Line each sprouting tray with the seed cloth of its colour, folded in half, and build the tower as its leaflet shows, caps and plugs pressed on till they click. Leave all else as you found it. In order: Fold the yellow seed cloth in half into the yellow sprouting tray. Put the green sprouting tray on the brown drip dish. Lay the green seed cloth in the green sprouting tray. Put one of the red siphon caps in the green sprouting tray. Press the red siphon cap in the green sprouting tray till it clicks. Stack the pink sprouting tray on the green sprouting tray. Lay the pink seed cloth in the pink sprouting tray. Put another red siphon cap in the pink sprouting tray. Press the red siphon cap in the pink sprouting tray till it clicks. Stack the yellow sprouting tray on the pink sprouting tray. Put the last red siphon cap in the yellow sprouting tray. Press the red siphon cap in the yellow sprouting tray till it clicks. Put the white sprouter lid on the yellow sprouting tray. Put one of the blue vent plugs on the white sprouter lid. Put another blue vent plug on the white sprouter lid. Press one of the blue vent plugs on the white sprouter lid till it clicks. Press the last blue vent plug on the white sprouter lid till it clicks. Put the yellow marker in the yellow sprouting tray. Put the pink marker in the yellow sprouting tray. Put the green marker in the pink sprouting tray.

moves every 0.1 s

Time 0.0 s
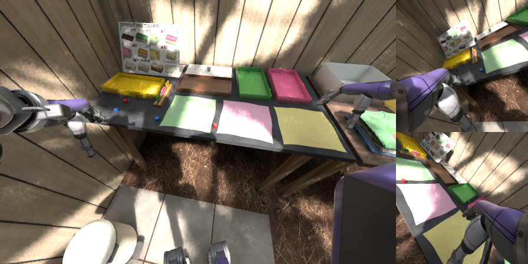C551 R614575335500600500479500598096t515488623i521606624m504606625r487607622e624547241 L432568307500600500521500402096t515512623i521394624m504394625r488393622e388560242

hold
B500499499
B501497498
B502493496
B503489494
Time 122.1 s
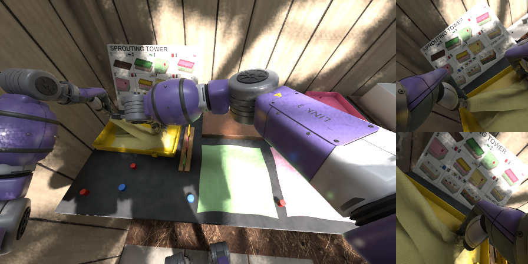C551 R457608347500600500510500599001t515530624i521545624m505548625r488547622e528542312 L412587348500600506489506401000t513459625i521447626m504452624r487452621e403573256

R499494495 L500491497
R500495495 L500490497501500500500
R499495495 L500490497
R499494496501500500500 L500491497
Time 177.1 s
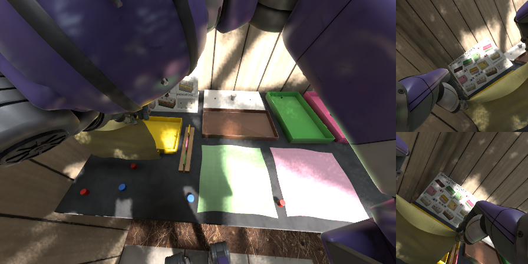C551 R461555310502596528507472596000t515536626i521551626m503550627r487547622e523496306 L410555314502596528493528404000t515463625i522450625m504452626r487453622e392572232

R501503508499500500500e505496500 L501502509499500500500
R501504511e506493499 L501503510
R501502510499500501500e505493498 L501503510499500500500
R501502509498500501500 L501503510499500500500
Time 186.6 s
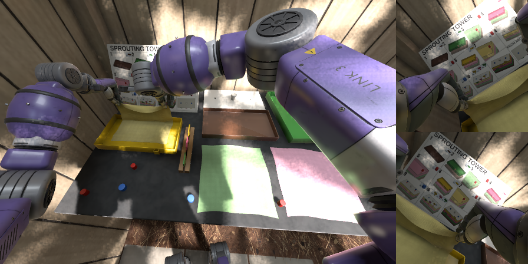C551 R464590364500599511507489599000t515536626i521551626m503550627r487547622e532522314 L413590368501599511493511401000t515463625i522450625m504452626r487453622e411568269

R499503492498500500500 L499503492
R499503491498500500500 L499503492498500500500
R500503491498500500500 L500503492
R500503492498500500500 L500502492498500501500
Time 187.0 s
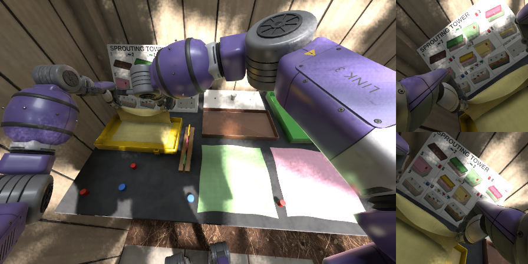C551 R464591361500600508507492599000t515536626i521551626m503550627r487547622e533522315 L413591365501600509493509401000t515463625i522450625m504452626r487453622e410569267

R500502492498500500500 L499503491498500501500
R499503492498500500500 L499503491498500500500
R499503492498500500500 L499503491498500499500
R499502492498500500500 L499502492498500500500
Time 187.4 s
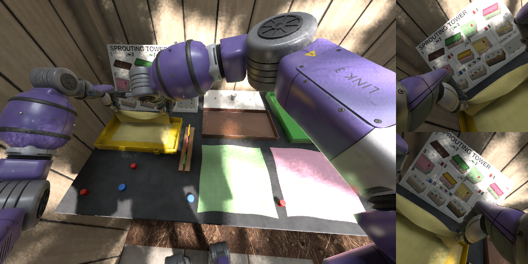C551 R464593357500600505507495600000t515536626i521551626m503550627r487547622e533523315 L413592361500600506493506400000t515463625i522450625m504452626r487453622e409571264

R500503491 L499503492498500500500
R500504491498500500500e500499500 L500504492498500500500
R499505492498500500500e498500500 L500504492498500500500
R499505493498500500500e499501500 L499505492498500500500
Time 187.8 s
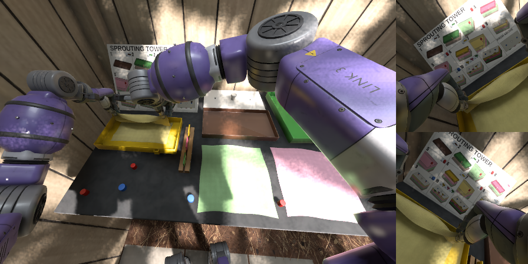C551 R464594353500600503507497600000t515536626i521551626m503550627r487547622e533522315 L412594357500600503493503400000t515463625i522450625m504452626r487453622e408572262

R500505492498500500500e500501500 L499505492498500500500
R500505492498500500500 L499505492498500500500
R499505492498500500500 L499505493498500500500
R499505492498500500500 L500505492498500500500
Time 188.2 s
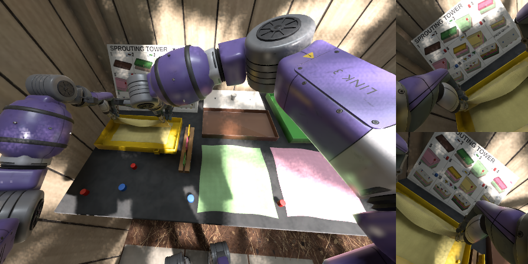C551 R463596350500600500507500600000t515536626i521551626m503550627r487547622e533523315 L412596353500600500493500400000t515463625i522450625m504452626r487453622e407573260

R499505492498500500500 L500505492498500500500
R500505492498500501500 L499505492498500500500
R499505492498500501500 L499505493498500500500
R499505494 L500506493498500500500
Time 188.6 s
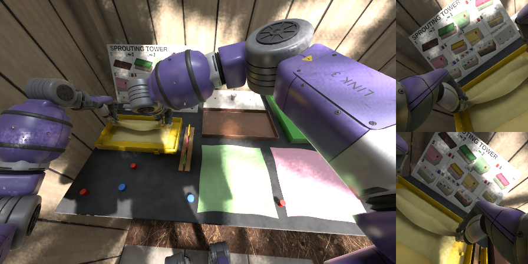C551 R463599346499600497507503600000t515536626i521551626m503550627r487547622e533525315 L412598350500600497493497400000t515463625i522450625m504452626r487453622e406574258

R499506494499500500500 L500506494
R500507495 L499506495499500500500
R500507495499500500500 L499506495
R500507494 L500507495499500500500
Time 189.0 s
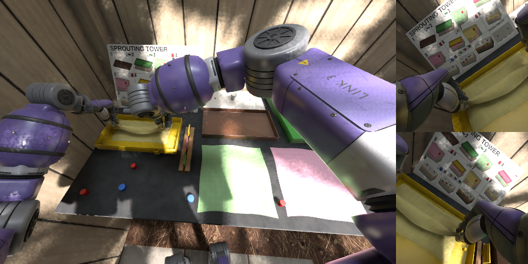C551 R463601344499600496507504600000t515536626i521551626m503550627r487547622e533526315 L412601347500600496493496400000t515463625i522450625m504452626r487453622e405575255

R499506494499500500500 L500507495
R499506495 L500506495499500500500
R500506495499500500500 L500507494
R500507495 L500507494499500500500
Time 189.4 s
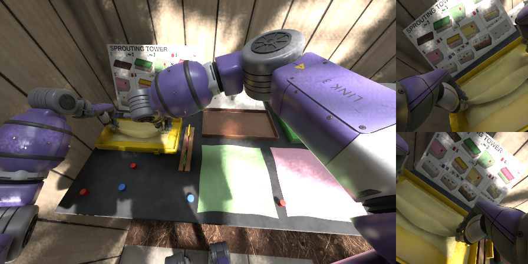C551 R463604342499600495507505600000t515536626i521551626m503550627r487547622e533528315 L412603345500600495493495400000t515463625i522450625m504452626r487453622e405576253

R500506495499500500500 L499506495
R500504497 L499503497499500500500
R500501499
R500500500
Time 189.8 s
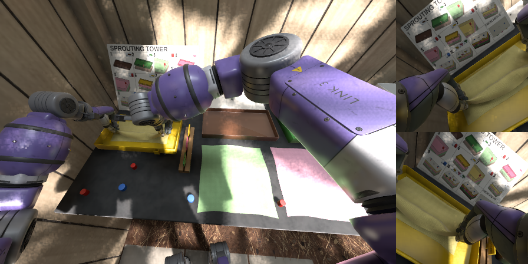C551 R463606340499600493507507600000t515536626i521551626m503550627r487547622e532529315 L411606343500600493493493400000t515463625i522450625m504452626r487453622e405577252

hold
L500501500
R499503498e497498499 L500503498
R499506496 L500506496501500501500
R499507496501500499500 L500507495
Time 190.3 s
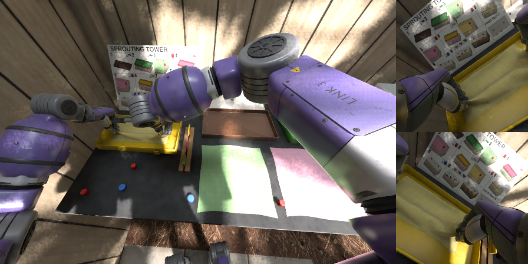C551 R462607339499600494507507600000t515536626i521551626m503550627r487547622e532529314 L411607343499600494493494400000t515463625i522450625m504452626r487453622e405578251

R500507495 L500508495501500500500
R500506496501500500500 L500507496501500500500
R500506497501500500500 L500506497501500500500
R500506497501500500500 L500505497501500500500
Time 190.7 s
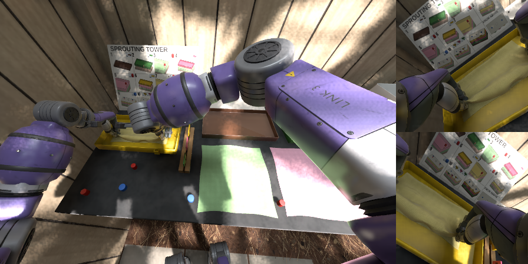C551 R462610338500600495507505600000t515536626i521551626m503550627r487547622e531531314 L412610341499600495493495400000t515463625i522450625m504452626r487453622e405579248

R500506497501500500500 L500506497501500500500
hold
L499505499500500500500
hold
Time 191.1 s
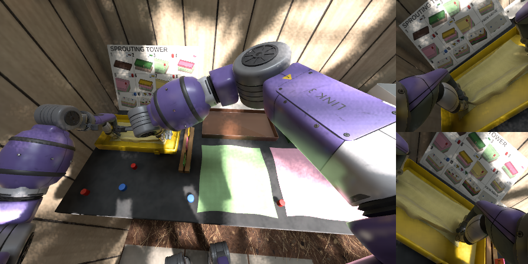C551 R462612337500600496507504600000t515536626i521551626m503550627r487547622e530532314 L411612340499600496493496400000t515463625i522450625m504453626r487453622e405580246

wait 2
Rm501495497
Rt501510497i499498499m501500498r500506500 Lt501491497i499500499m500498499r500494500
Rt500498498i500509500m501511499r499517501 Lt501503499i499489501m500486500r499485501
Rt500489499i500519501m501517499r500519501 Lt500511499i500480501m500484499r499481500
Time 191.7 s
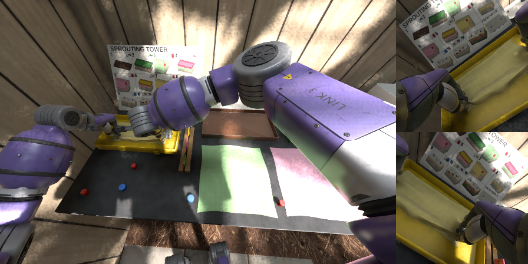C551 R462612337500600496507504600000t515536626i521551626m503551626r487549622e530532314 L411612340499600497493497400000t514463625i521450626m504451625r487451622e404580246

Rt500487499i500521500m501518499r500518500 Lt501514500i500481499m500481500r501487500
Ri500513499m500511500r501509499 Lt500511500r501489499
Ri500503499 Li500496499
Rt500499500 Lt500501500m500498500r500496500
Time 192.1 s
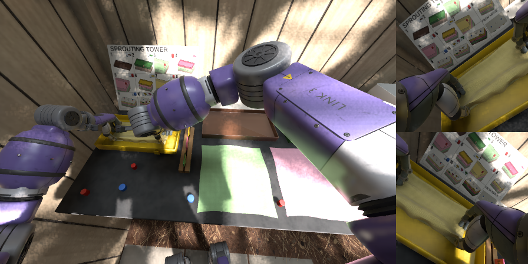C551 R462612337500600496507504600031t515524624i521570626m504570625r487569622e530532314 L411612340499600497493497400030t515476624i521430625m504431625r487431622e404580246

hold
hold
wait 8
R500496500 L500496500
R500492500 L500491500
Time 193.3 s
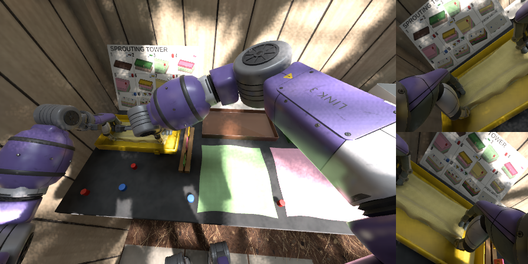C551 R462611337500600496507504600030t515524624i521570626m504570625r488569622e530532314 L411611340499600497493497400030t515476624i521430625m504430625r487430622e404580246

R500490500501500500500 L500489501
R500490501 L500489501
R500486501501500500500 L500485500501500499500
R500481500501500500500e501486501 L500481500
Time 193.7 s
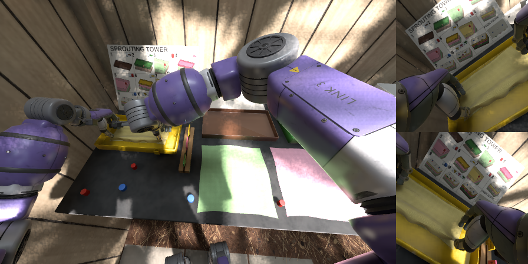C551 R462605337500600497507503600030t515524624i521569626m504570625r488569622e531529314 L411605341500600498493498400030t515476624i521430625m504430625r487430622e403579247

R500479499501500500500 L500480499501500500500
R500479499501500500500 L500479500
R500479500502500500500 L500479500502500500500
R500481500 L500481500
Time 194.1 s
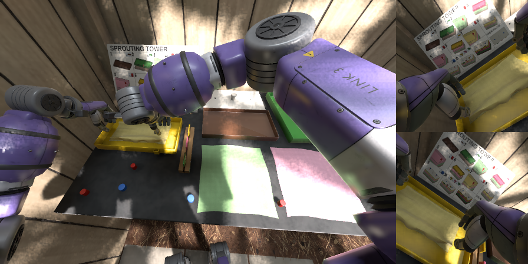C551 R462595337500600500507500600030t515524624i521569626m504570625r488569622e532523314 L411595340500600500493500400030t515476624i521430625m504430625r487430622e402576249

R500488500 L500488500
R500496500 L500496500
L500500500
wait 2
B500498499
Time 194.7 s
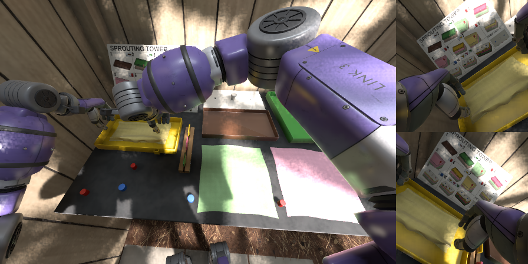C551 R462593337500600500507500600030t515524624i521569626m504570625r488569622e533521314 L411593340500600500493500400030t515476624i521430625m504430625r487430622e401575249

B501494497
B501489494
B501485491
B501481489
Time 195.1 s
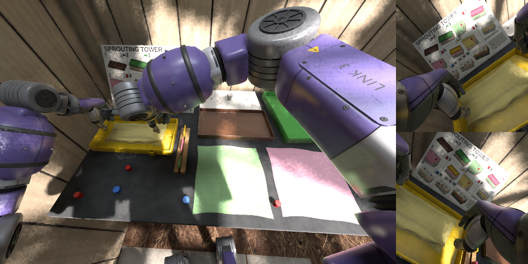C551 R462593337500600500507500600030t515524624i521569626m504570625r488569622e533521314 L411593340500600500493500400030t515476624i521430625m504430625r487430622e401575249

B502477488
B502474486
B502471484
B502469483
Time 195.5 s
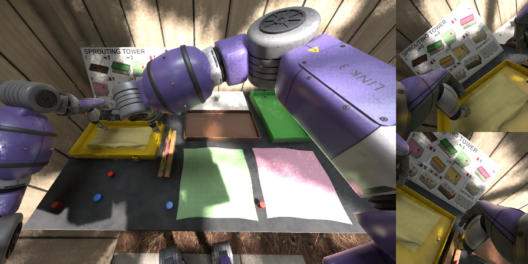C551 R462593337500600500507500600030t515524624i521569626m504570625r488569622e533521314 L411593340500600500493500400030t515476624i521430625m504430625r487430622e401575249

B503465481
B503464480
B502463479
B502463480
